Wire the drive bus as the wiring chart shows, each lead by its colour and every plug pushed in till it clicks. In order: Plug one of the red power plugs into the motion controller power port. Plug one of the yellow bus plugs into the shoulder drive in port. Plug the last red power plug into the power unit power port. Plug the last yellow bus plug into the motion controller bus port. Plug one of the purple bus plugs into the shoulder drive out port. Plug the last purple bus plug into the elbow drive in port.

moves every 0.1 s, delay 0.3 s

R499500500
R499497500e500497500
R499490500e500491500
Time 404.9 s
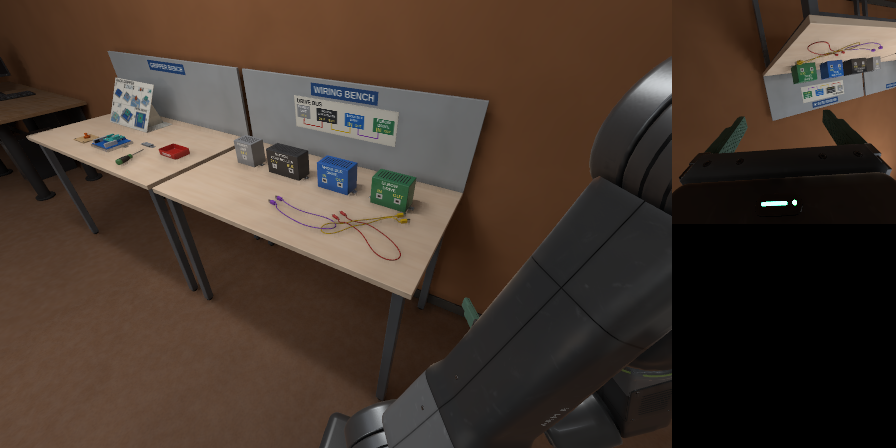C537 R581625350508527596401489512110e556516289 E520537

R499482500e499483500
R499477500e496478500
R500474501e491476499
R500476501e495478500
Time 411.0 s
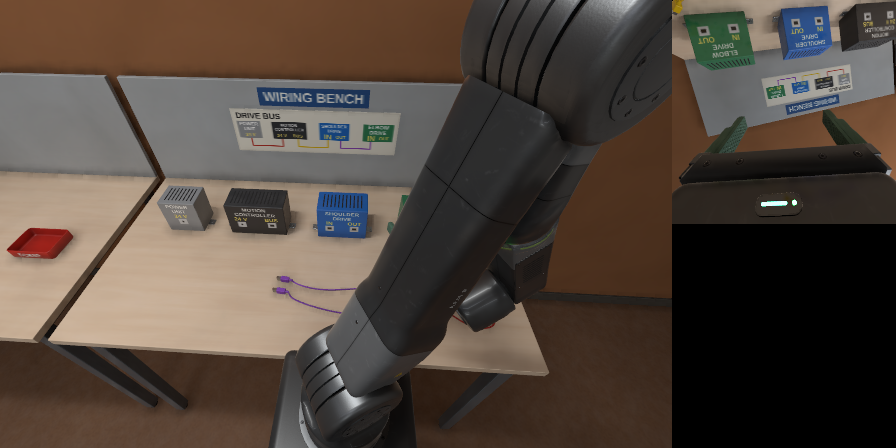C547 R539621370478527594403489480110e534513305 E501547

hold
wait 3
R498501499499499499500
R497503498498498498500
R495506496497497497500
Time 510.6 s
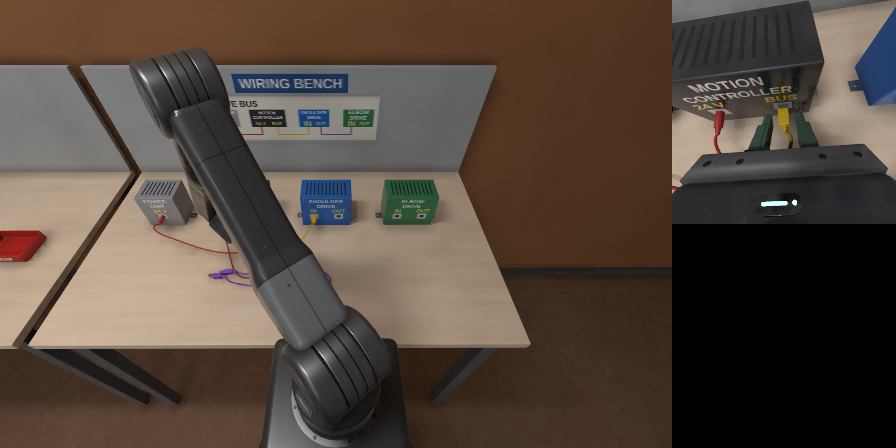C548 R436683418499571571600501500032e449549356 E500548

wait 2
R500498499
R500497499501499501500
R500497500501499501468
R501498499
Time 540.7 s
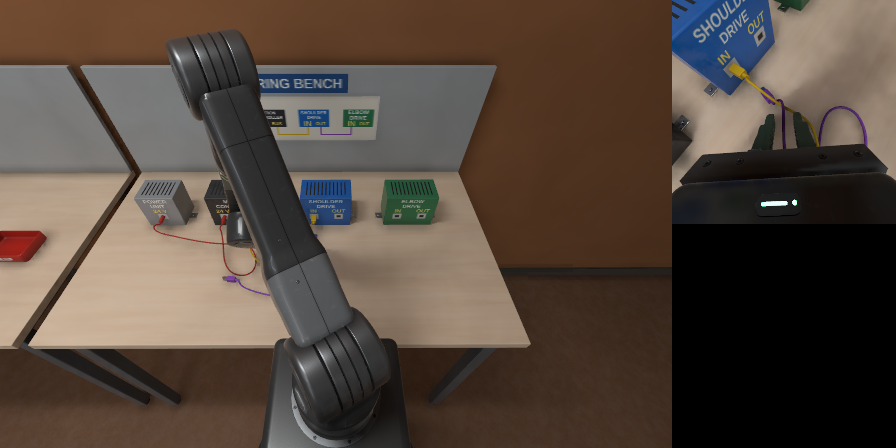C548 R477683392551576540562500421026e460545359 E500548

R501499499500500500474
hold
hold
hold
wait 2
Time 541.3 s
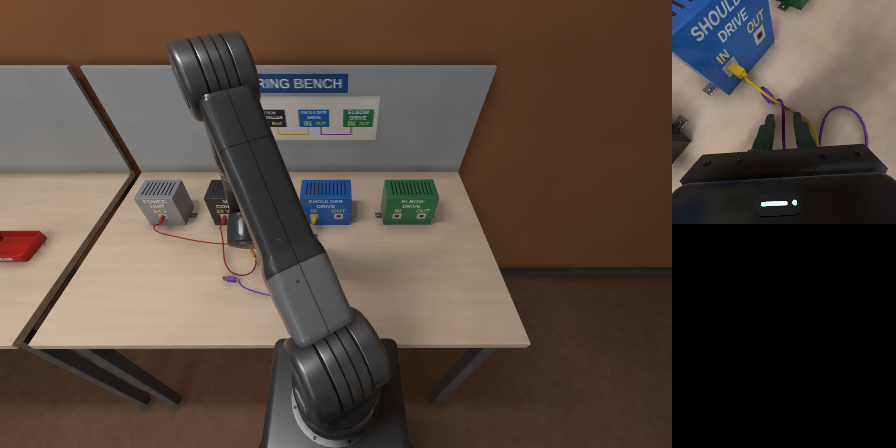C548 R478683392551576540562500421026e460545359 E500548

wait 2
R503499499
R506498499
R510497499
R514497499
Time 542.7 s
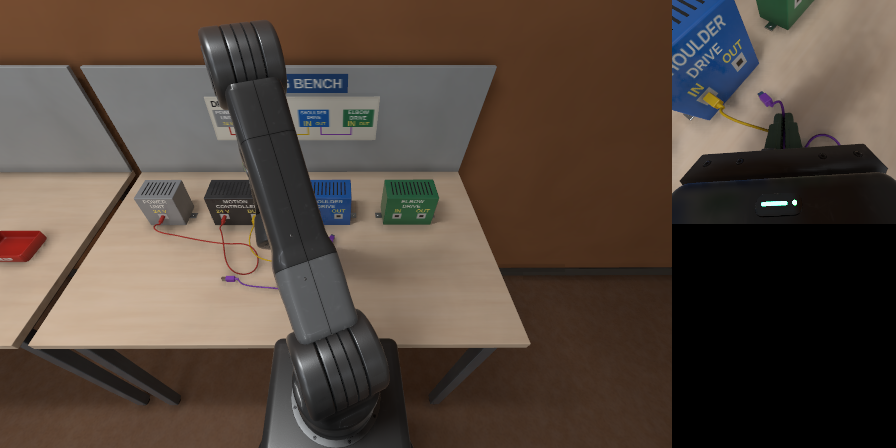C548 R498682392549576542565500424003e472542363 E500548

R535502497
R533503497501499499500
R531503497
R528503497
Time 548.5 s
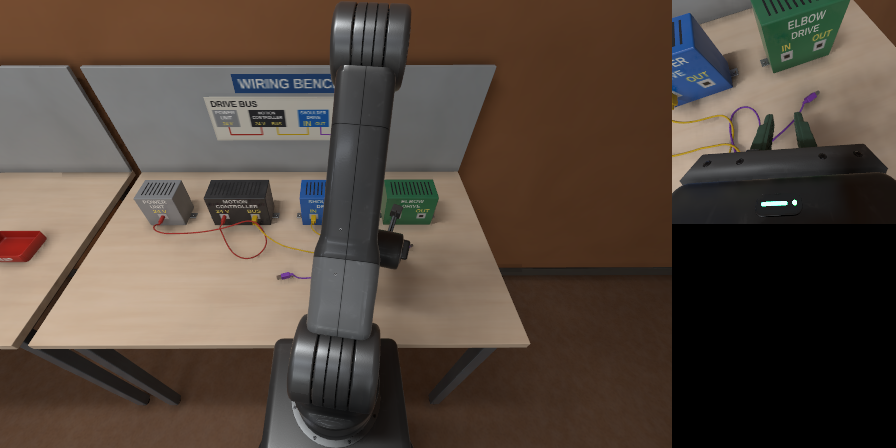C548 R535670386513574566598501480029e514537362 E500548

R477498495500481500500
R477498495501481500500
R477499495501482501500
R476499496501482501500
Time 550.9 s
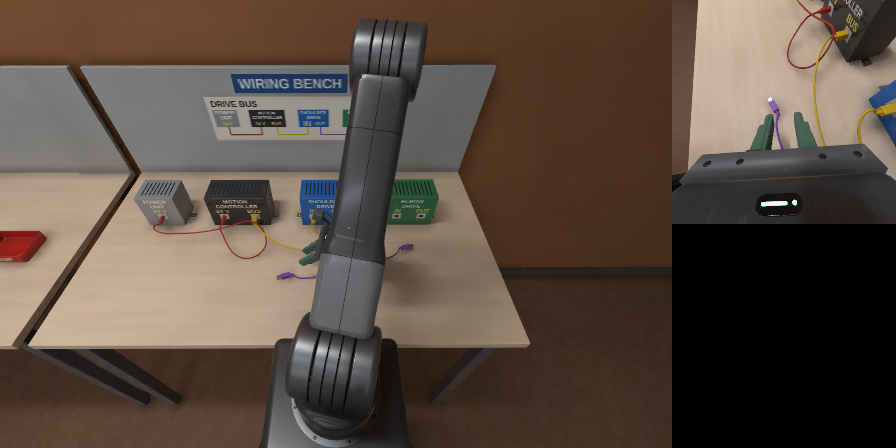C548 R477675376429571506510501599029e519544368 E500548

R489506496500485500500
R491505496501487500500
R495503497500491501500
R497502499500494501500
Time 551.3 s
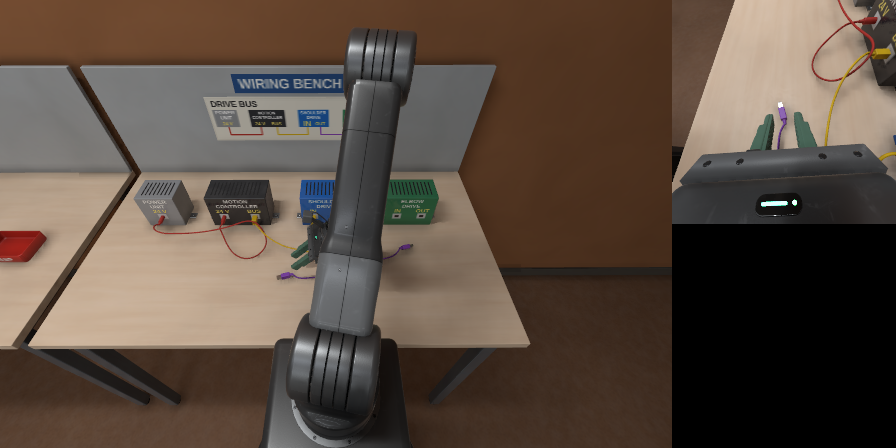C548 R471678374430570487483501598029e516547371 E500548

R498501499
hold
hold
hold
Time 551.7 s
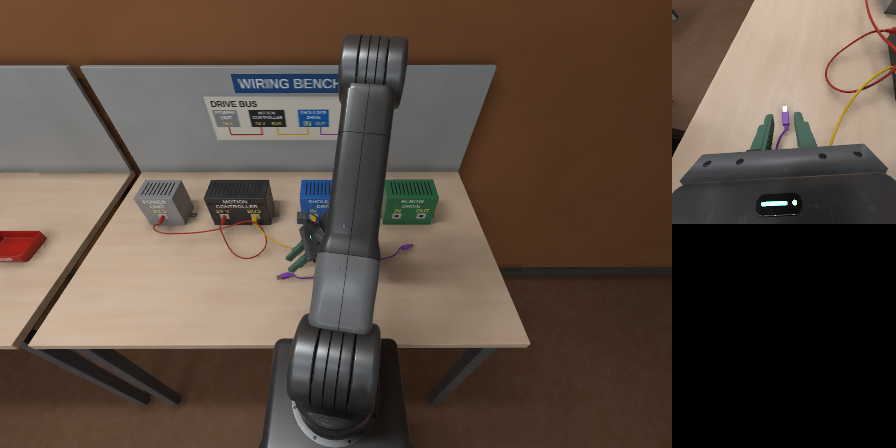C548 R469680374431570479471500596029e515549373 E500548

hold
R499502499
R498505499
R497509498
R495512498500501500500
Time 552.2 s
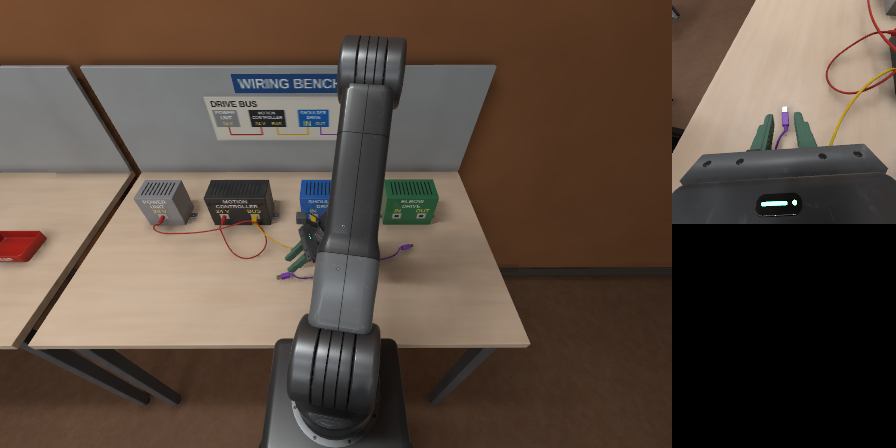C548 R468680373432570479471500596029e515550373 E500548

R494515497
R494516497
R495514498
R497510498
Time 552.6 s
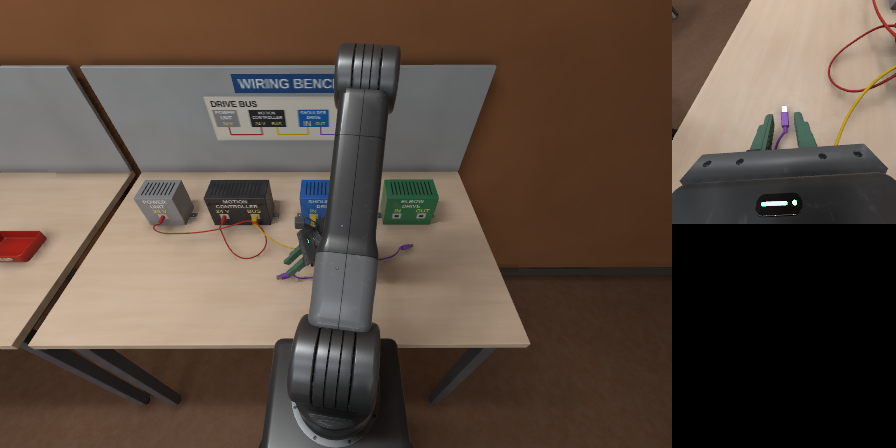C548 R466685373431570479471500596029e513554377 E500548

R498506499
R498504499
R499502499
hold
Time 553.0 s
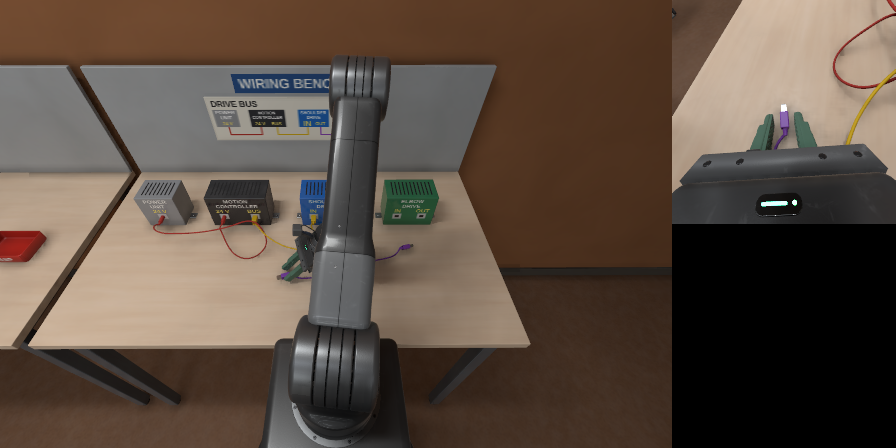C548 R465690372431570479471500596029e511559380 E500548

R500499499501500499472
hold
R500500499500500500500
hold
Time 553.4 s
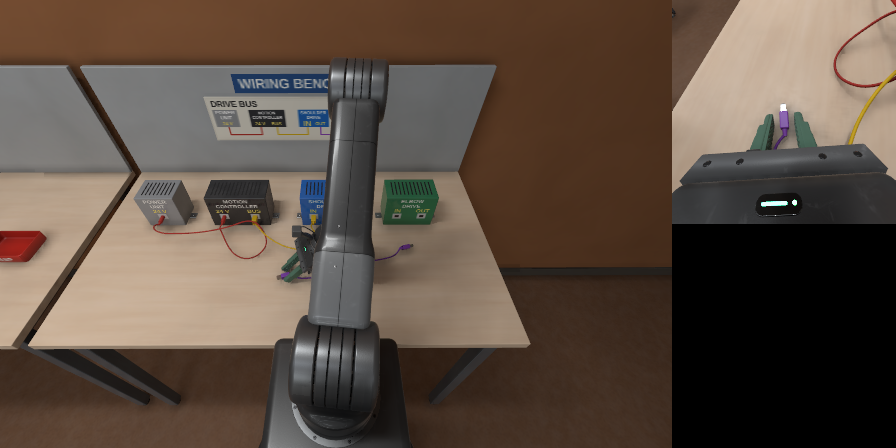C548 R465691372432570480471500596029e510559380 E500548

hold
hold
hold
hold
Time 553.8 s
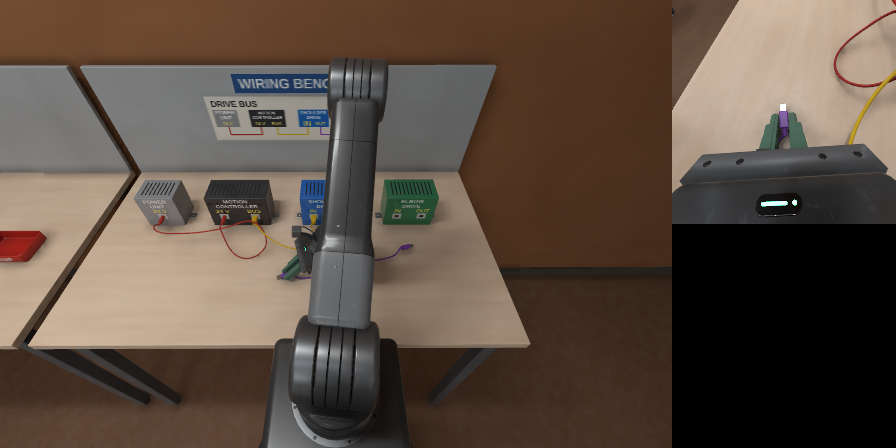C548 R465691372432570480471500596012e511560381 E500548

R500496499
R500492499500501500500
R502488500498502501500
R504485501497503502500
R507483502494506504500
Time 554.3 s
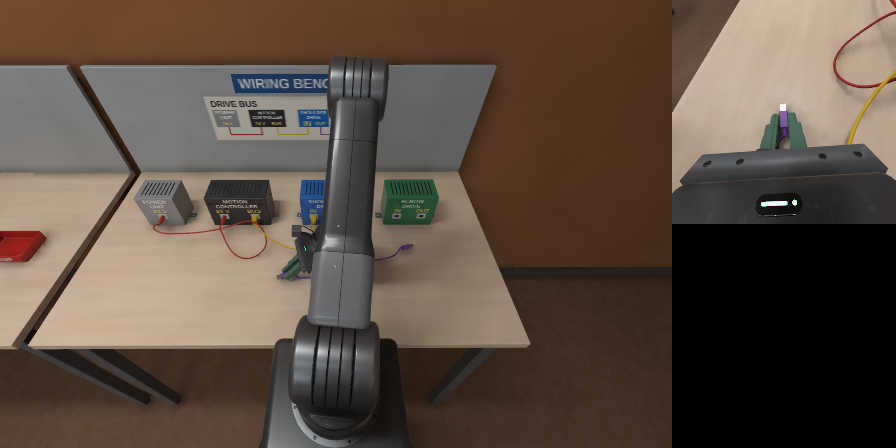C548 R465689372432570480472500596012e511558380 E500548

R510484501492508505500
R512486503490510506500
R513488503488512507500
R513489503488512508500
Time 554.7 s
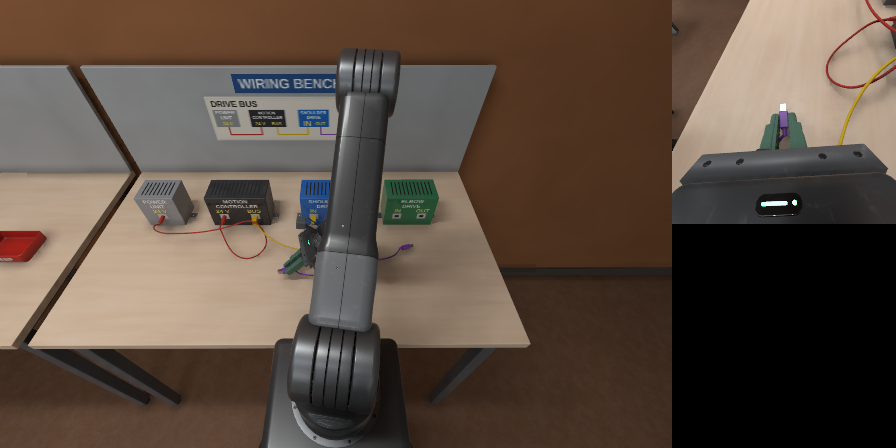C548 R468683373427565480480507598012e517555377 E500548

R513489504488512508500
R513490504488512507500
R513490504488512507500
R513491505488512507500
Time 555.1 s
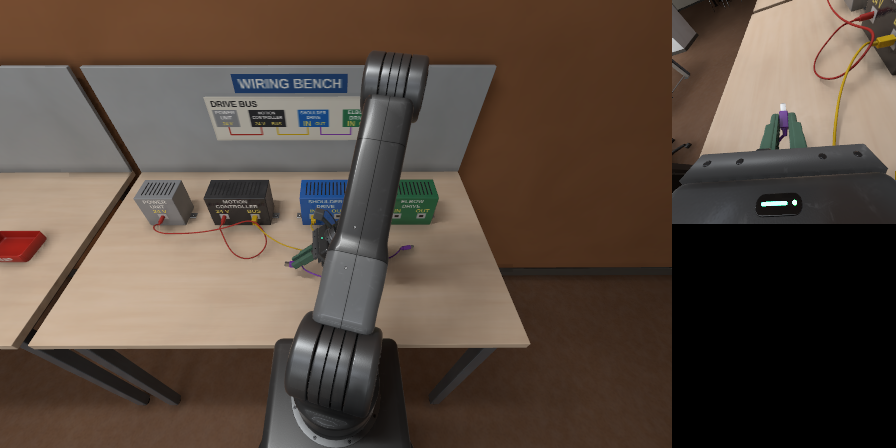C548 R473678375417553484496523597012e528557375 E500548

R512492506488512507500
R512493507488512507500
R512493508488512507500
R512493508488512507500
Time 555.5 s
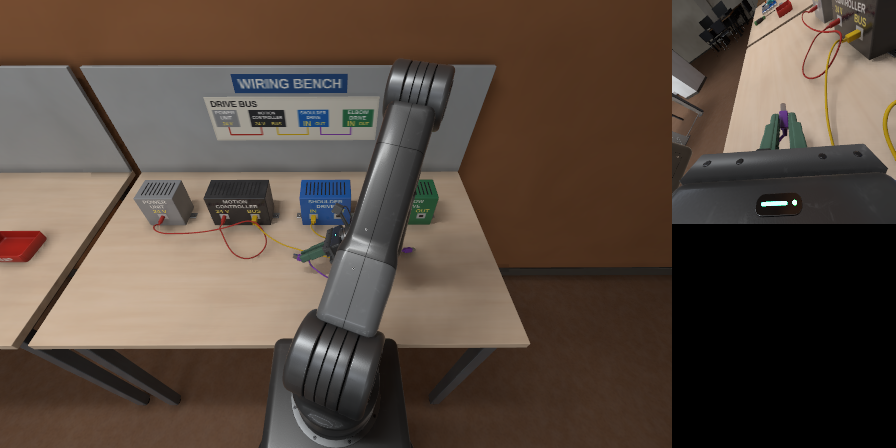C548 R479674378410542491510541591012e537560374 E500548

R511493508488512508500
R511493509488512508500
R511493509488512507500
R511493509488512507500
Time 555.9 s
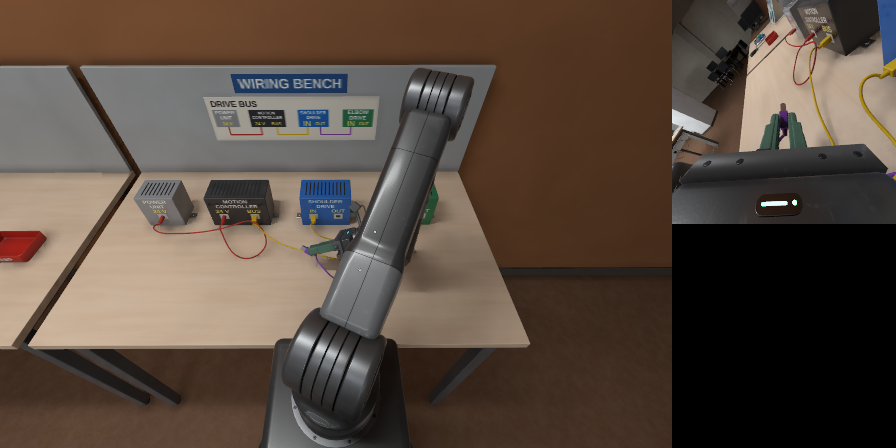C548 R484671382405531501520559578012e544563373 E500548

R510493509488512507500
R510494509489512507500
R510494509488513507500
R510496510488512507500
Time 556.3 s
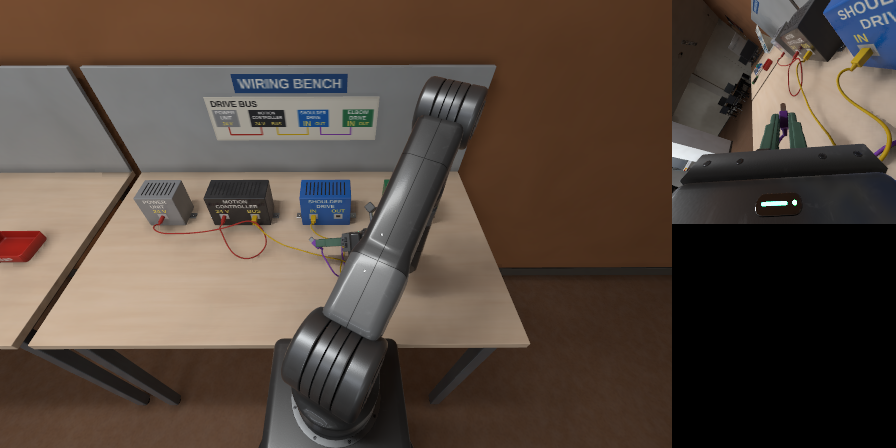C548 R489668386403522514526574562012e549565371 E500548

R509498510488512507500
R509500511488512507500
R509501512488512507500
R509502512488512507500
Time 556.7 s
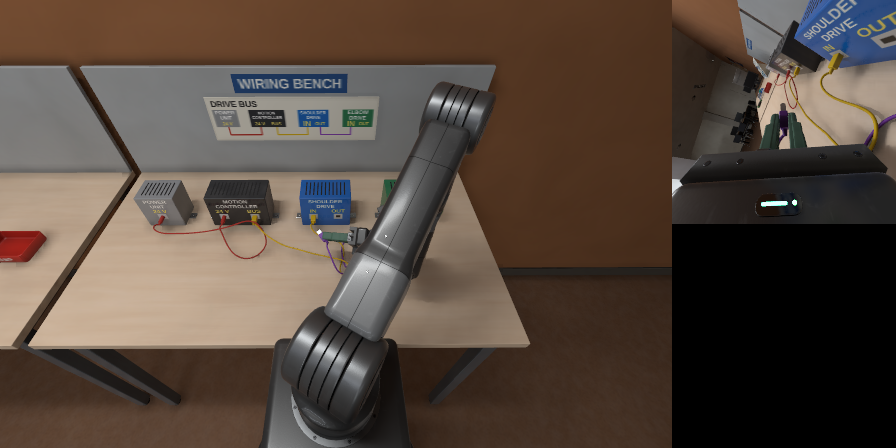C548 R494667391405515528527587542012e552568371 E500548

R509501512488513507500
R509501512488513507500
R508502512488512507500
R506503513488512506500
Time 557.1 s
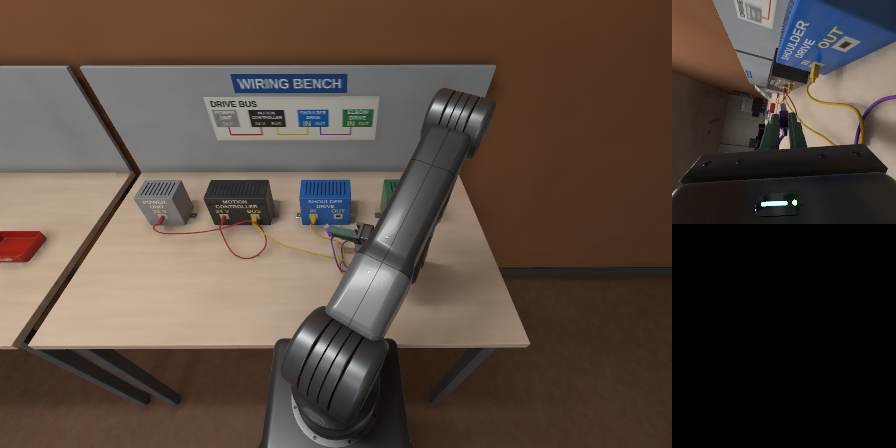C548 R498668396411512543522595520012e553570372 E500548

R505504513488512506500
R503506512489512507500
R501509512489512507500
R499511512490511506500
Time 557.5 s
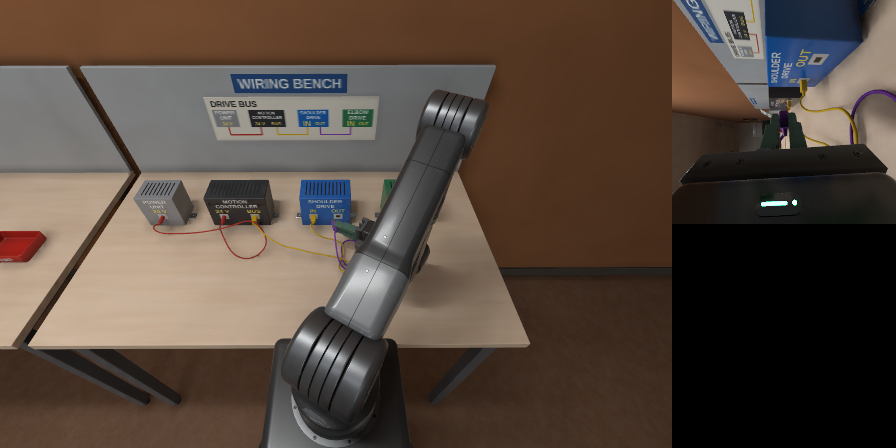C548 R502669402418513556514599499012e551572374 E500548

R499513511492509504500
R499514508495506503500
R499512506497503502500
R499509504
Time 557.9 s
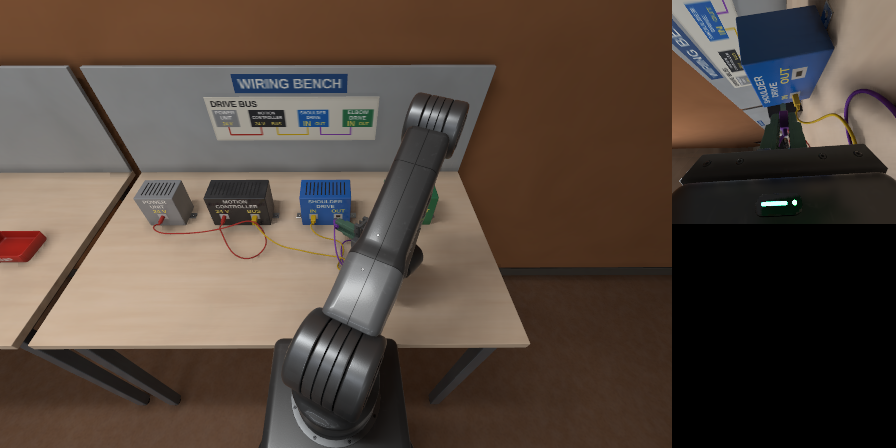C548 R502674408427515567504598482012e545576379 E500548

R499506502
hold
hold
hold
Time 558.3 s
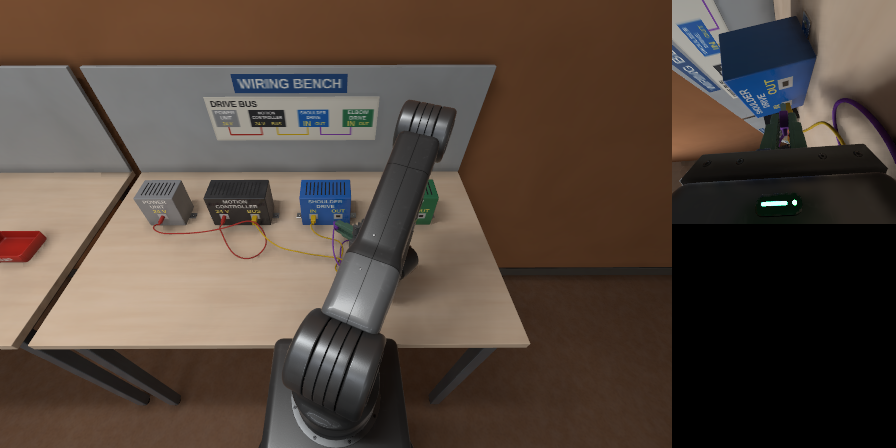C548 R502679410428515568501598480012e543580382 E500548

hold
hold
hold
hold
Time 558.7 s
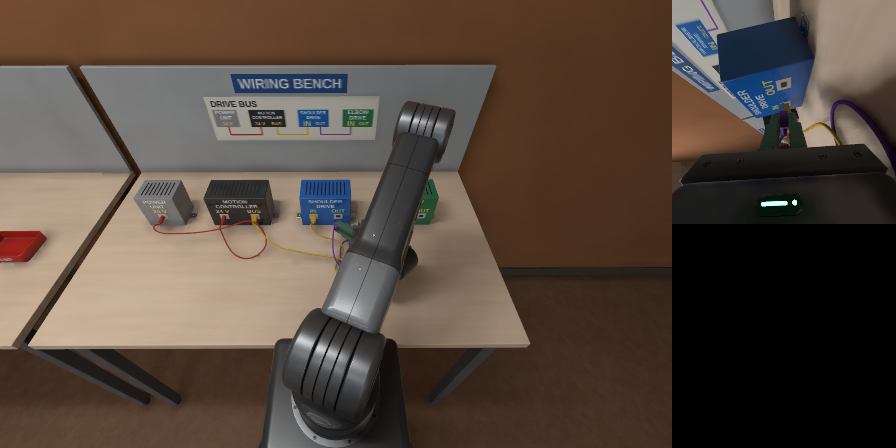C548 R502679410428515568502598480012e543580382 E500548

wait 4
R499500500
hold
R500500502
R501501503
R502501504
R502501504
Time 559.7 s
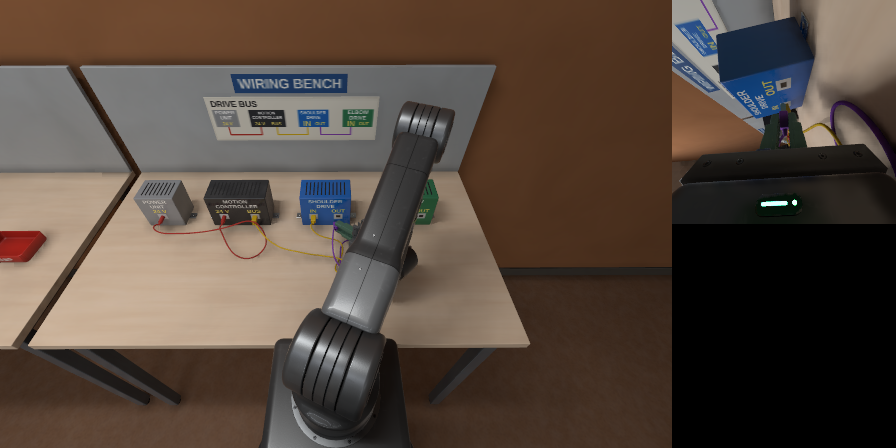C548 R502679410428515568501598480012e543580382 E500548

R502501504
R501501503
R501501503
R501501504500500499500
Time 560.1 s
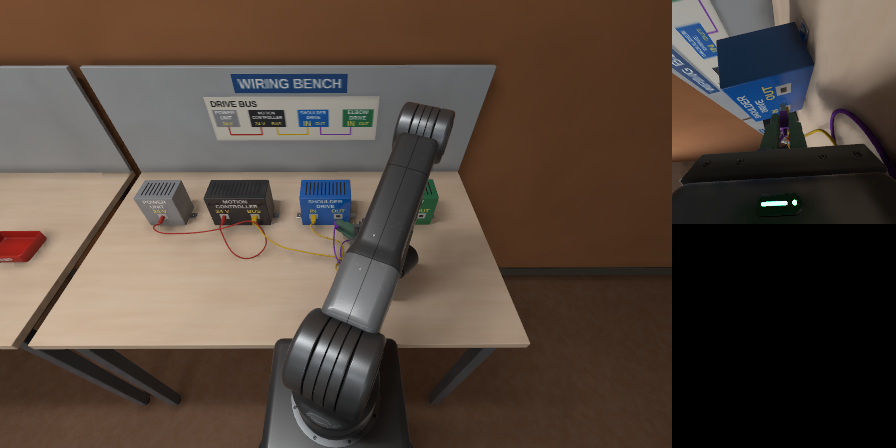C548 R503680412428515568501598480012e543581382 E500548

R501501505
R500501505
R500501504
R499500504
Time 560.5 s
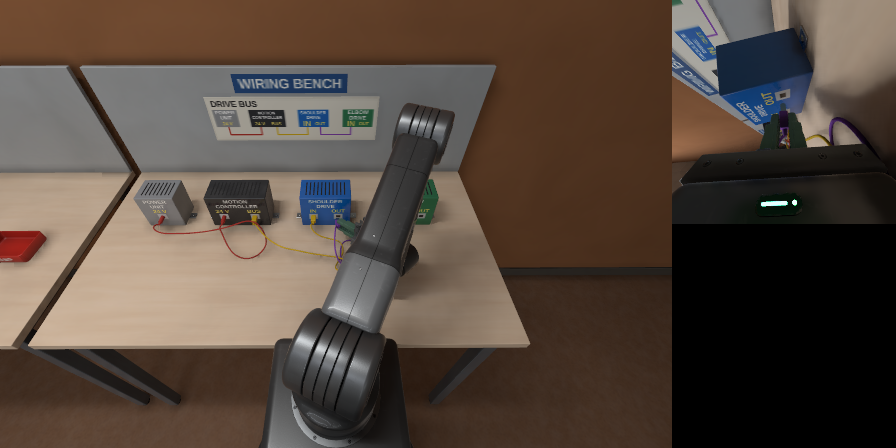C548 R504680414428516568502598480012e543581382 E500548

R499500504
R499500504
R500500504
R500500504
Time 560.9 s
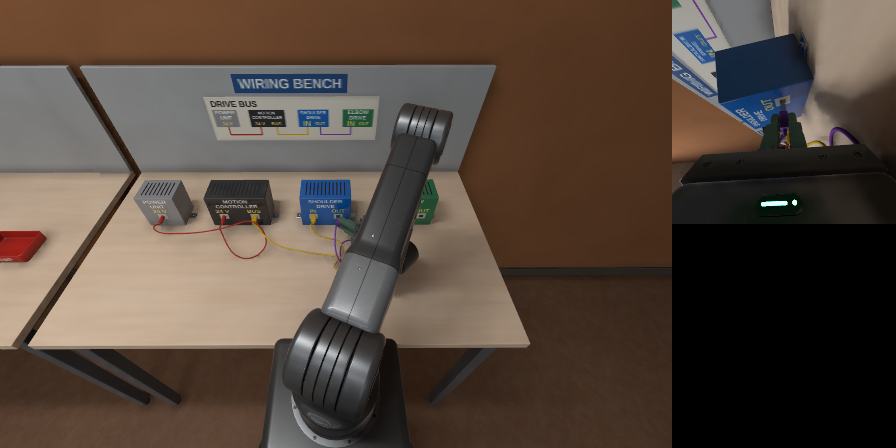C548 R504681417428516568502598479012e542582383 E500548

R499500504
R499500505
R499501506
R499500500500500500500
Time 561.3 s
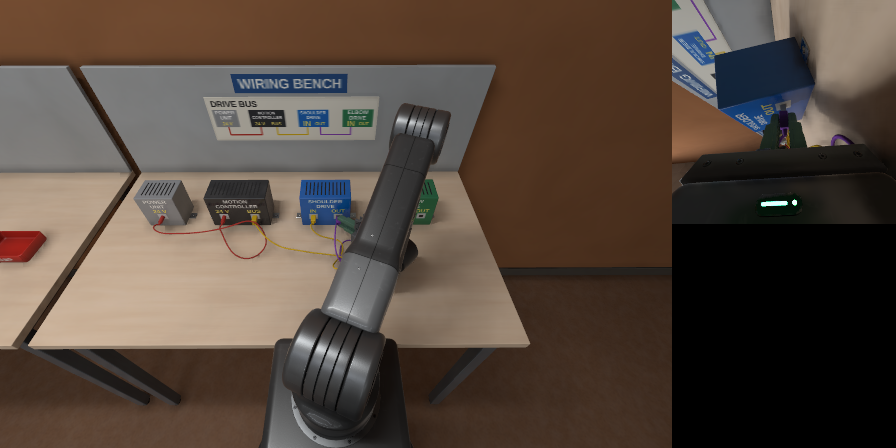C548 R504681418428516568502598480012e541582383 E500548

R499499498
hold
hold
hold
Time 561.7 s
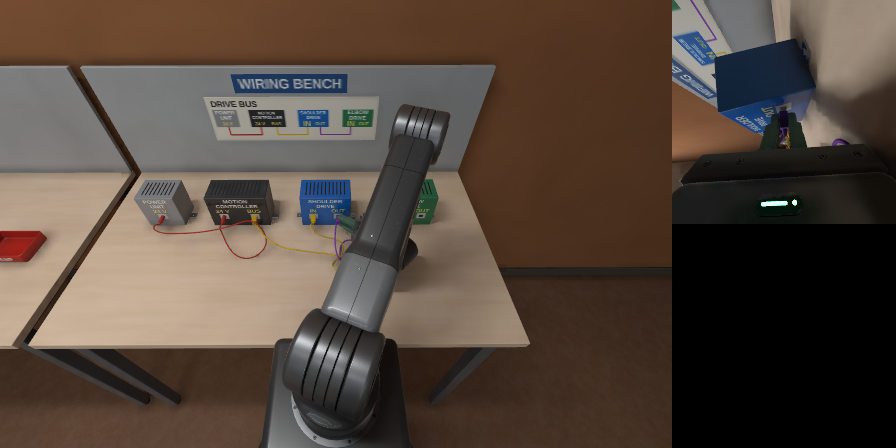C548 R504681419428515568502598480012e541582383 E500548

hold
R499499498500500500520
hold
hold
R500499499500500499500
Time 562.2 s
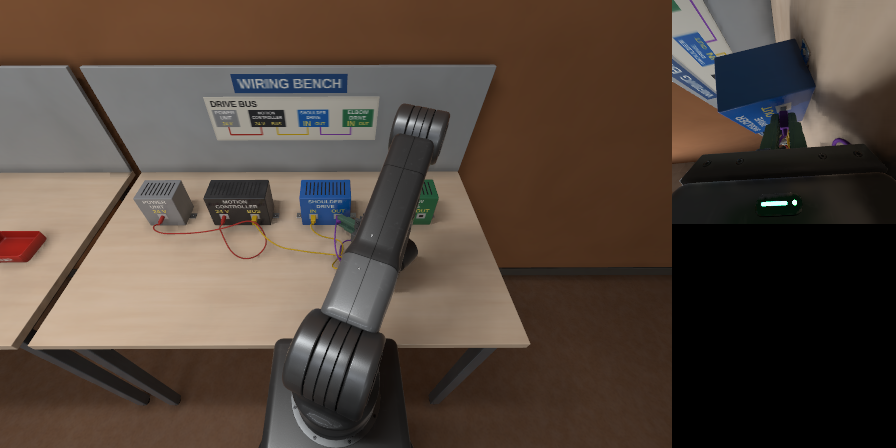C548 R504681419428515568502598480012e541582383 E500548

hold
R500500499500500498500
R500500499500499497500
R500499498501498493500
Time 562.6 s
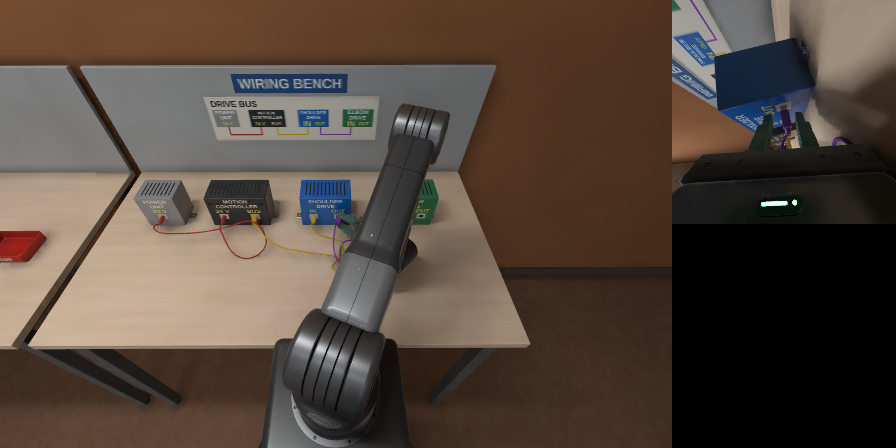C548 R504681419429516568502598480032e541582383 E500548

R501499497502498489500
R501499497502498486500
R500499498502497483500
R499500498502497481500
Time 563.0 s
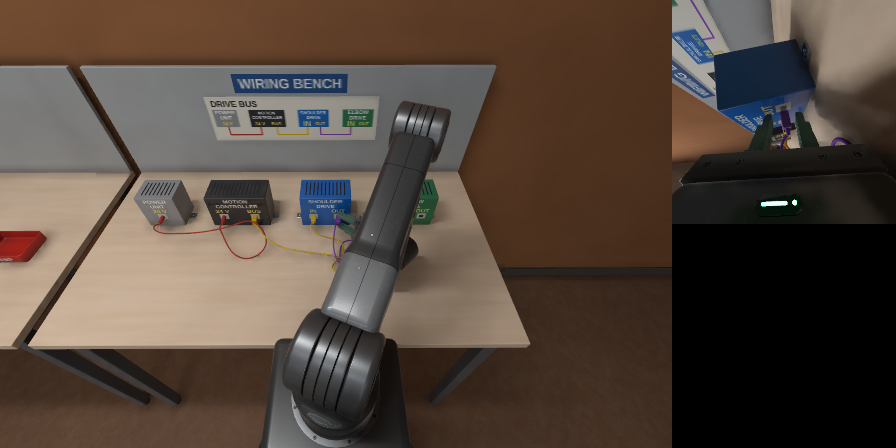C548 R504681418429521567510598481032e541578382 E500548

R499500498503497481500
R499499499503497482500
R499499499502497482500
R498499499502498481500
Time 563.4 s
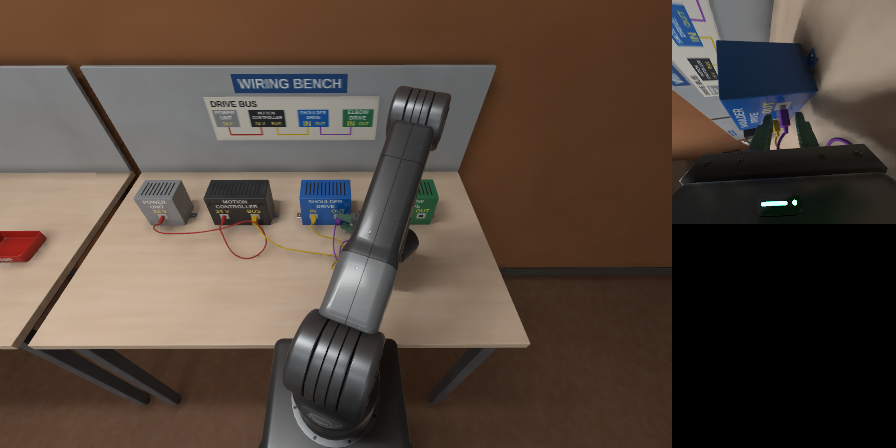C548 R504682418433536565535592485032e536569380 E500548

R498500499502498481500
R498500499502498481500
R499500499503498481500
R498499498503498481500
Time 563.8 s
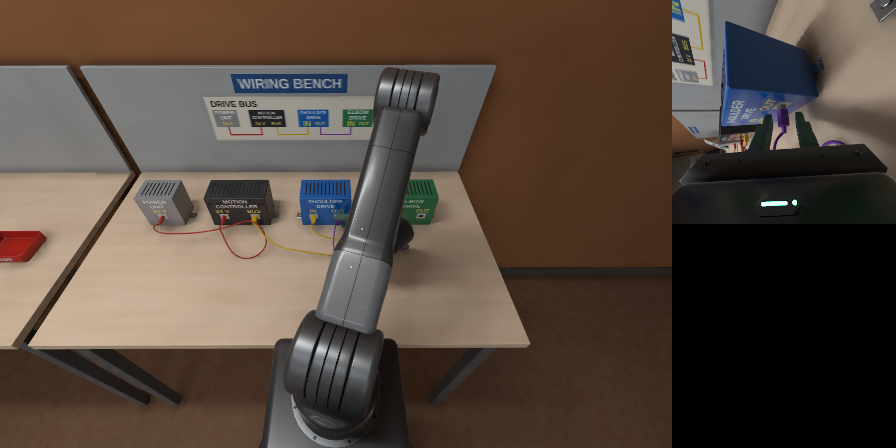C548 R504681418443551565560579490032e527561378 E500548

R498499499502499481500
R499499499502499481500
R499499499502499482500
R499500499502499482500
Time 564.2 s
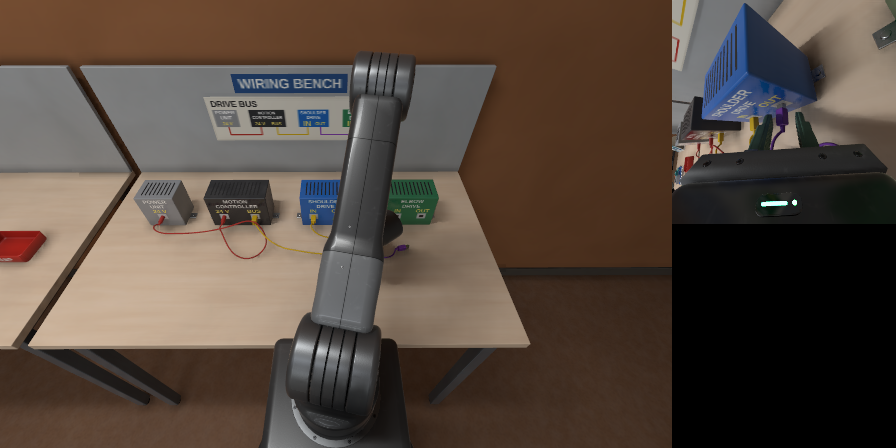C548 R504682417457563565580560495032e515554376 E500548

R498501500503499481500
R498501501503500481500
R499501501503500481500
R499501501502500482500
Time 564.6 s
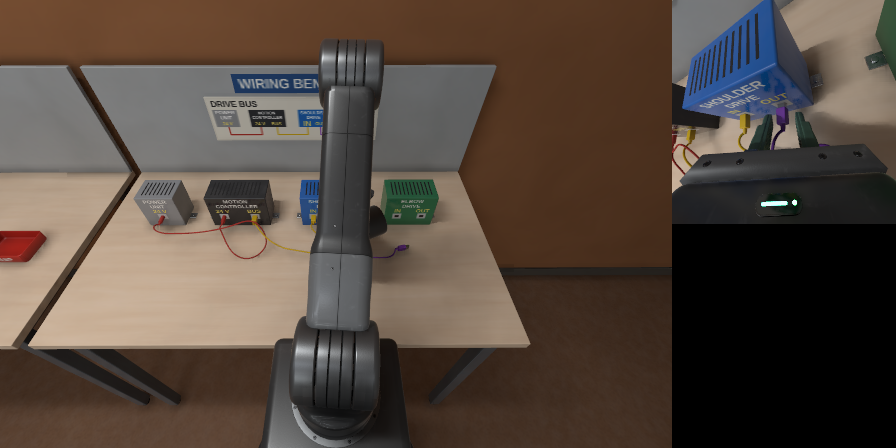C548 R504682417474570567593536499032e502550375 E500548

R499501501502500485500
R500500500501500489500
R500500500501500492500
hold
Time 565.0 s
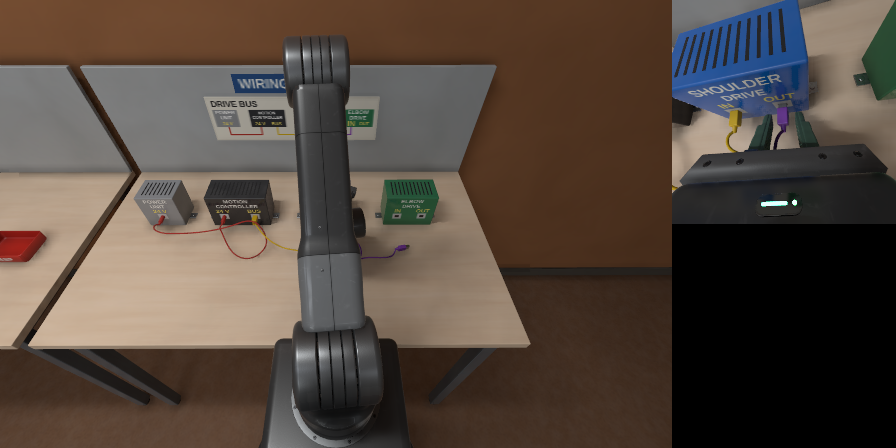C548 R503682418493572570600509500032e490549373 E500548

hold
hold
hold
hold
